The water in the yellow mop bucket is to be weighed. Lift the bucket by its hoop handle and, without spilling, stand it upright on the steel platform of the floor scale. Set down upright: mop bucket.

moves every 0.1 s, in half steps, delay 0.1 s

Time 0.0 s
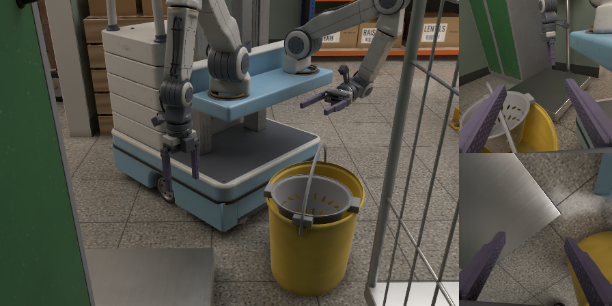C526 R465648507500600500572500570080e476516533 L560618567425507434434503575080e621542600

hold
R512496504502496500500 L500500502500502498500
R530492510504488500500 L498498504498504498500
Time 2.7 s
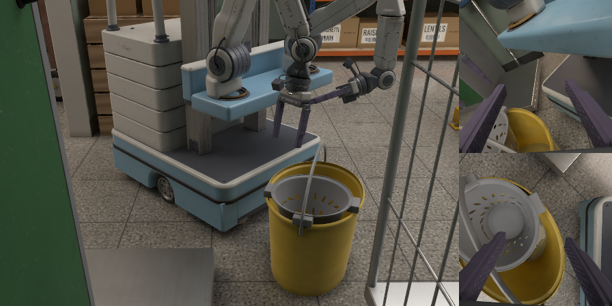C526 R537628530484598485438502579080e515504562 L562619585405524478489541591080e615531604

R584484519484452510500
R582484517482454510500
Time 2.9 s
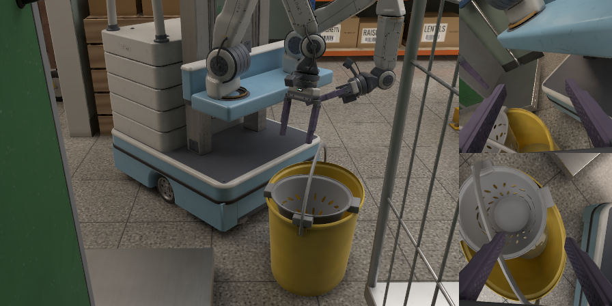C526 R544627532484597479428503570080e517504565 L562619585405524478489541591080e615531604

R578486515480456512500
R570490511478458516500
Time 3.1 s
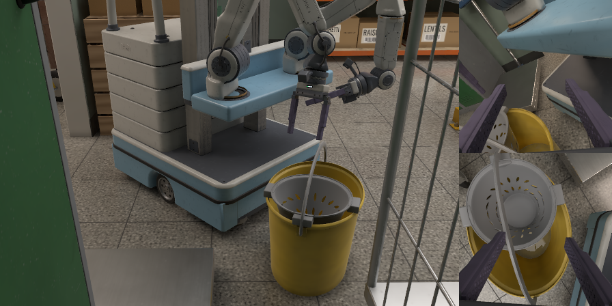C526 R550625533484595472420504560080e520505566 L562619585405524478489541591080e615531604

R558494507478462518500
R544498503476466518500
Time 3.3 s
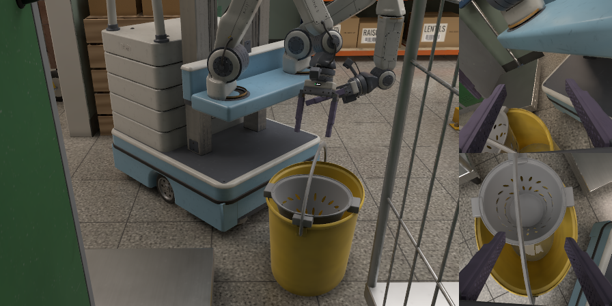C526 R556625534484592465414504550080e524506568 L562619585405524478489541591080e615531604

R528500498478474516500
R516502496482480514500
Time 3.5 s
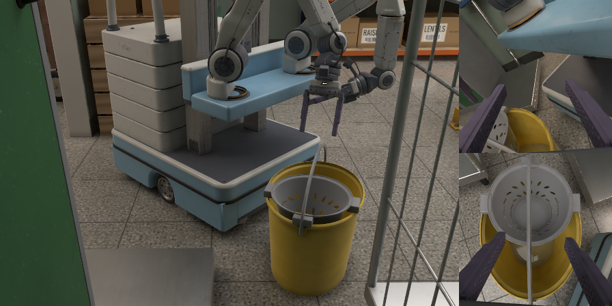C526 R559624534483589458409503542080e528507570 L562619585405524478489541591080e615531604

R508504496488488510500
hold
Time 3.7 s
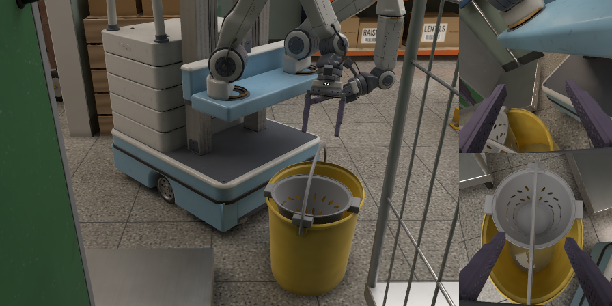C526 R560625534482586452407501537080e531508571 L562619585405524478489541591080e615531604

hold
hold
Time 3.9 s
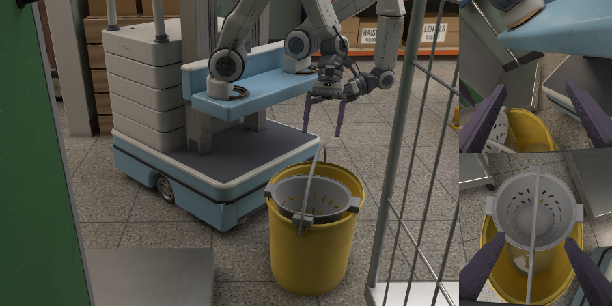C526 R560625534482585451406500535080e533509571 L562619585405524478489541591080e615531604

hold
R494510488
R490522474
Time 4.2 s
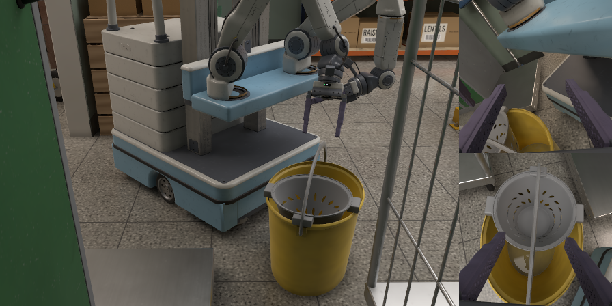C526 R561625534482585450406500535080e533509571 L562619585405524478489541591080e615531604

R483538454
R477550438500500500480
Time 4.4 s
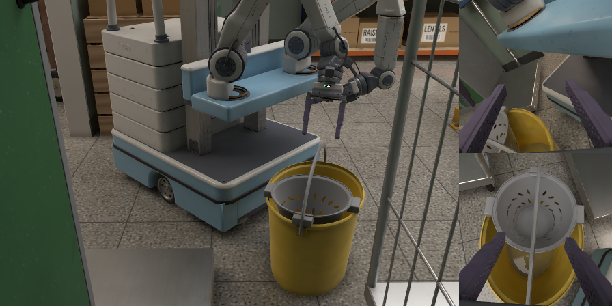C526 R560626532482585450406500535080e534510571 L562619585405524478489541591080e615531604

R475558432
R475562436500500500470
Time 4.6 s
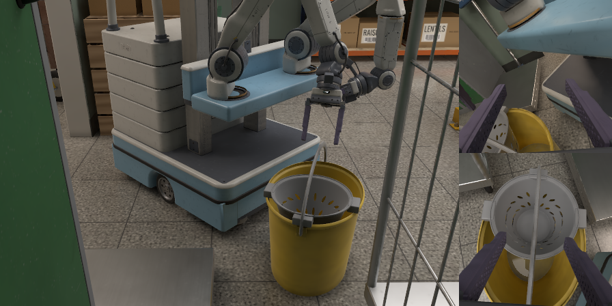C526 R559630528482585450406500535063e536511568 L562619585405524478489541591080e615531604

R479554450
R485542466
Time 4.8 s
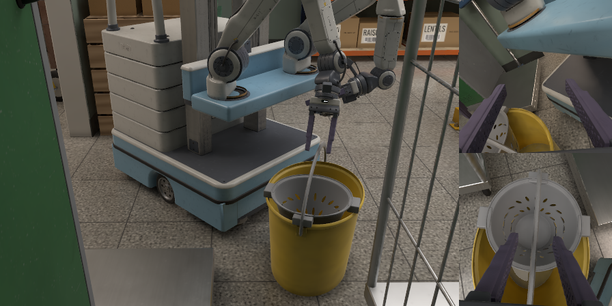C526 R557635522481585450406500535033e539514563 L562619585405524478489541591080e615531604

R490526480
hold
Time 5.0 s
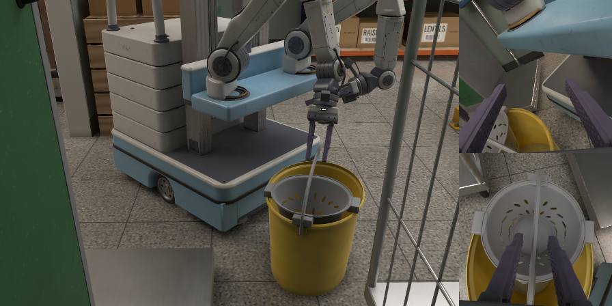C526 R555638519481585450406500535033e542516560 L562619585405524478489541591080e615531604

hold
R500502500500500500467
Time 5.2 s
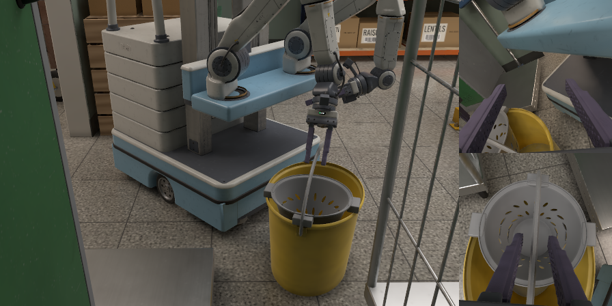C526 R555640518481585450406500535033e543517559 L562619585405524478489541591080e615531604

R500500500
hold
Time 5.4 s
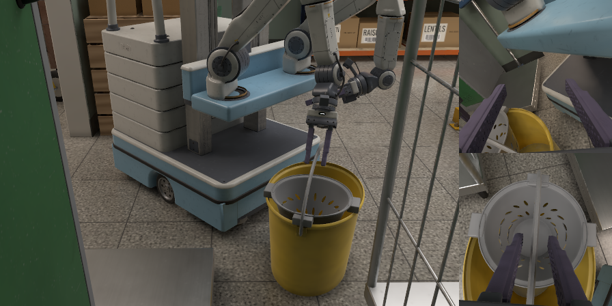C526 R555640518481585450406500535032e543517559 L562619585405524478489541591080e615531604

hold
hold
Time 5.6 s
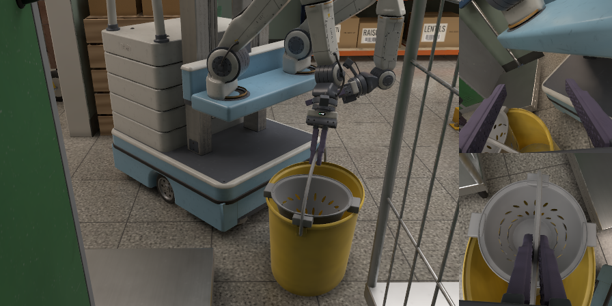C526 R555640518481585450406500535008e543517559 L562619585405524478489541591080e615531604

hold
R500490500
R500478500
R500458500
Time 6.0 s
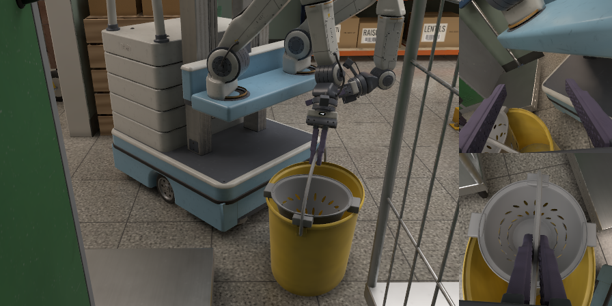C526 R555640518481585450406500535008e543517559 L562619585405524478489541591080e615531604

R502438500
R502416502
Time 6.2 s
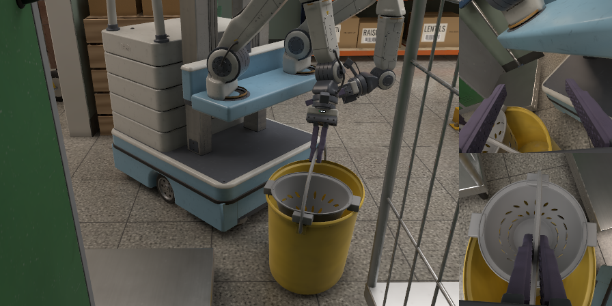C526 R554637518481585450406500535008e541516559 L562619585405524478489541591080e615531604

R502404502
R500404502
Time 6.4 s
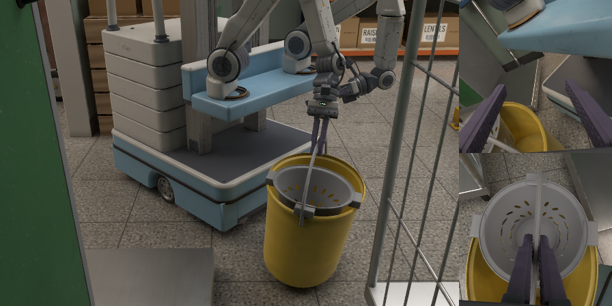C526 R555631518481585451406500535008e537513561 L562619585405524478489541591080e615531604

R500416502
R500432502
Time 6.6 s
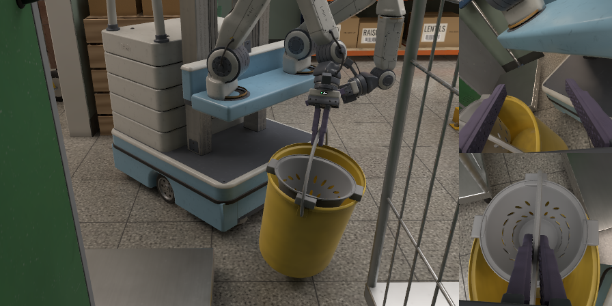C526 R555624518481585451406500535008e530509563 L562619585405524478489541591080e615531604

R502448502
hold
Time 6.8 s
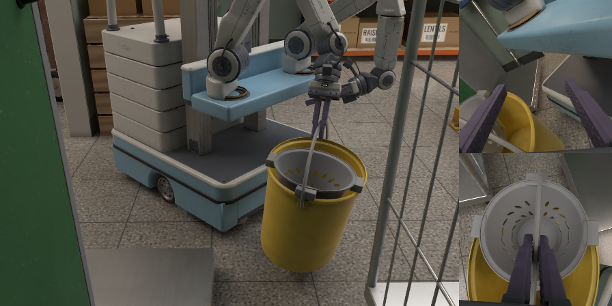C526 R555619518481585450406500535008e526507565 L562619585405524478489541591080e615531604

hold
R500490500
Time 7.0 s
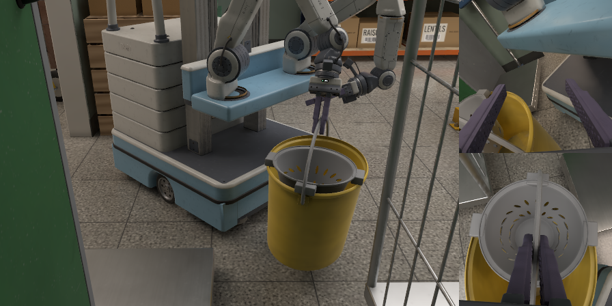C526 R555617518481585451406500535008e524506566 L562619585405524478489541591080e615531604

R500492500
hold
